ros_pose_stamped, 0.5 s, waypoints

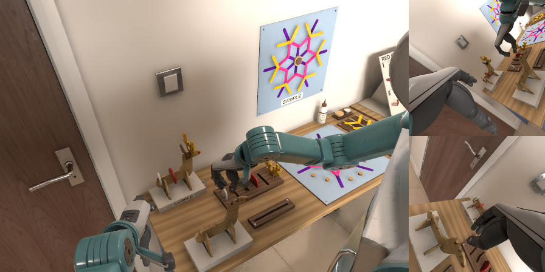R 467 -70 210, -1 -5 -100, 100 -2 -1, 16, tips 15 31 125, 21 62 125, 4 63 126. L 496 197 287, 17 -20 -97, -62 74 -26, 96, tips 15 12 123, 21 -106 124, 4 -106 125. Base. Camera 131 407 833, 52 -61 -60, -80 -60 -7
right_pose: {position: {x: 0.4675, y: -0.0698, z: 0.2100}, orientation: {x: 0.713, y: 0.700, z: -0.022, w: 0.014}}
right_gripper: {position: 0.0159}
right_thumb: {thumb_x: 0.0153, thumb_y: 0.0315, thumb_z: 0.1249}
right_index: {index_x: 0.0214, index_y: 0.0622, index_z: 0.1250}
right_middle: {middle_x: 0.0038, middle_y: 0.0627, middle_z: 0.1255}
left_pose: {position: {x: 0.4964, y: 0.1972, z: 0.2867}, orientation: {x: -0.342, y: 0.931, z: -0.122, w: 0.046}}
left_gripper: {position: 0.0960}
left_thumb: {thumb_x: 0.0152, thumb_y: 0.0120, thumb_z: 0.1231}
left_index: {index_x: 0.0212, index_y: -0.1057, index_z: 0.1242}
left_middle: {middle_x: 0.0041, middle_y: -0.1062, middle_z: 0.1253}
base: {forward: 0.0000, left: 0.0000, turn_left: 0.000}

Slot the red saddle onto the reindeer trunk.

right_pose: {position: {x: 0.4821, y: -0.1785, z: 0.1633}, orientation: {x: 0.488, y: 0.872, z: -0.043, w: 0.001}}
right_gripper: {position: 0.0158}
right_thumb: {thumb_x: 0.0152, thumb_y: 0.0316, thumb_z: 0.1249}
right_index: {index_x: 0.0219, index_y: 0.0625, index_z: 0.1255}
right_middle: {middle_x: 0.0038, middle_y: 0.0627, middle_z: 0.1253}
left_pose: {position: {x: 0.4964, y: 0.1971, z: 0.2868}, orientation: {x: -0.342, y: 0.931, z: -0.122, w: 0.046}}
base: {forward: -0.0001, left: 0.0001, turn_left: 0.000}
